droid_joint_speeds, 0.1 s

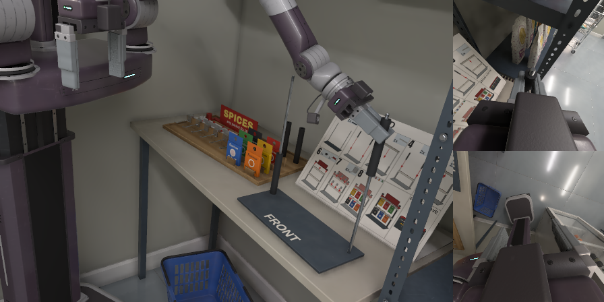R joints 0 -8 8 133 1 47 0, 298 -187 417, 1 1 -100, 0 -100 -1, 94. L joints 4 53 13 74 -37 -25 27, 737 178 320, 86 -19 -48, -22 -98 1, 19. Torso joints 862. Base. Camera 795 -683 601, -40 82 -41, 88 47 10

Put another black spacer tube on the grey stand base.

[0.00, -0.01, 0.00, 0.00, 0.00, 0.00, 0.00, 0.00, 0.00, 0.44, 0.13, -0.31, 0.27, -0.22, -0.31, 0.99, 0.000, 0.000, 0.000, 0.00]
